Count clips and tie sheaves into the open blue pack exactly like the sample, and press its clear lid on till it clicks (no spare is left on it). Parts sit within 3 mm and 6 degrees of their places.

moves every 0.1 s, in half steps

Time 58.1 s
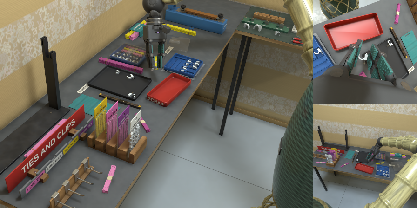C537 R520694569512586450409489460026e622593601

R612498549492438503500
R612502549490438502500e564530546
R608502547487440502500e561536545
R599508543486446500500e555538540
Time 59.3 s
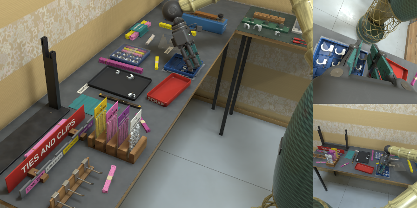C537 R557701585545578457461474412026e641607617

R500500500
R500504500500502503500
R499510498
R499512496500502503500
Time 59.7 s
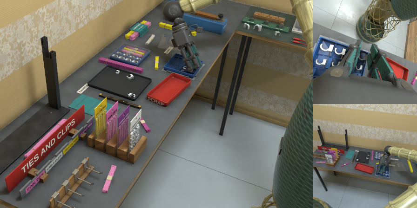C537 R557703585543579456461473412026e641607617

R499512496
R500510497
R500506500
R500504500500500500510
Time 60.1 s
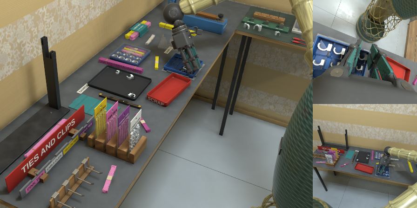C537 R557705585543579456461472412026e641608617

R499500498500500500506
R500500497
hold
hold
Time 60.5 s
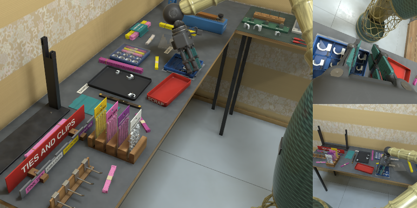C537 R557705584543579456461472412032e641608617

R500498500
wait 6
R500498497
hold
hold
hold
R499480498
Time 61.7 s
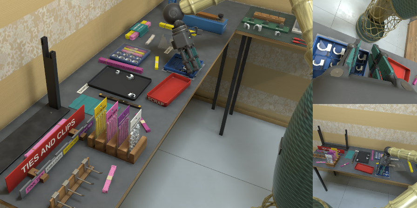C537 R557704584543579456461472412032e641608617

R492460496501496502518e503488493
R465448488505482504500e471476479
R436452481509468506500
R408470474512460504500
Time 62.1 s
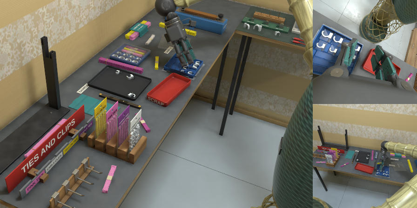C537 R547694582546582467477475406050e634603613

R397488467511456502500
R392498468510454500500e367492432
R391502469509454499500e370504430
R389502467509454496500e372510421
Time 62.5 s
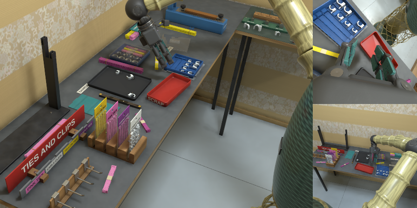C537 R523693576555583490510482402050e606600598

R388502466508454494500e376518416
R395504468507458493500e384526418
R405508472508460490500e394528415
R421518477505466489500e408518410
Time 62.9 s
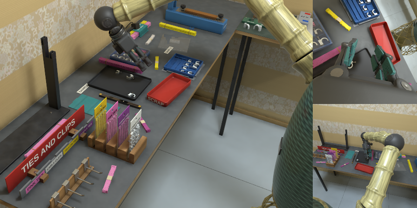C537 R501695569560579512539485409050e580605580

R441524482503474491500e428516421
R468524493504482495500
R490522500503488498500
R500512503
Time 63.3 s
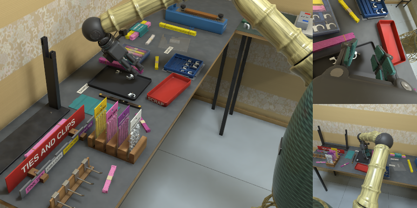C537 R495699567562576521549484414050e570608569

R500504500
R500500500500500500500
hold
R500502500
R502512499500498500500
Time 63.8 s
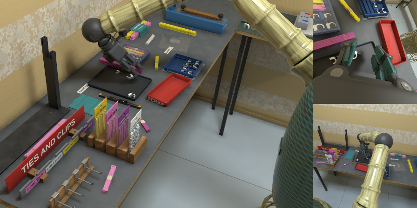C537 R495700567562576521549484414050e569609568

R502522499
R502522499
R502516499
R502510499
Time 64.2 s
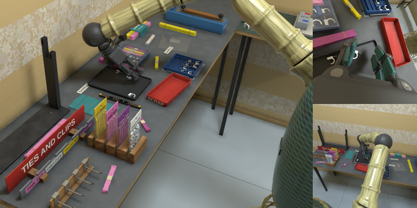C537 R495704567562576522550484415050e568610569

hold
R498502497
R494500495
R493500493
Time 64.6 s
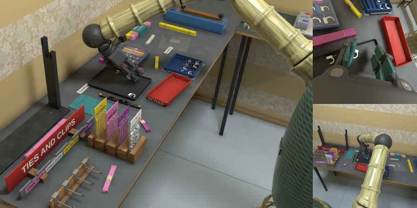C537 R495705567561576522550484415050e568611568

R493498493
R493500493
R493500493
R495498496
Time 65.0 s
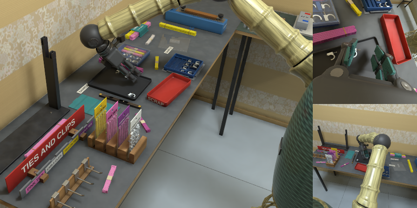C537 R493705565561576522550484415050e566611567

R500494500
R503476500
R503460500
R500468500e504480488
